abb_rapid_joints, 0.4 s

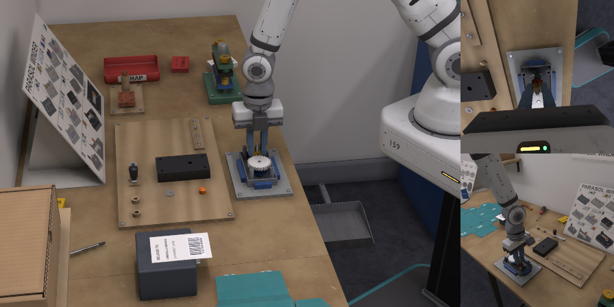R joints 44 38 125 0 17 -106, 360 -292 51, -1 0 -100, -88 47 1, 18. Torso joints 525. Base. Camera 1316 889 1020, -50 -67 -54, -80 60 0
MoveAbsJ [44.1,37.9,125.2,-0.4,17.2,-105.6], vmax, fine, tool0;
g_MoveTo 18.1;
Set_torso [524.6];
Set_base [0.0,0.0,0.0];

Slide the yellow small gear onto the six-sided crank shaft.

MoveAbsJ [44.1,38.8,125.1,-0.4,16.4,-105.5], vmax, fine, tool0;
g_MoveTo 14.5;
Set_base [-0.2,0.0,0.0];
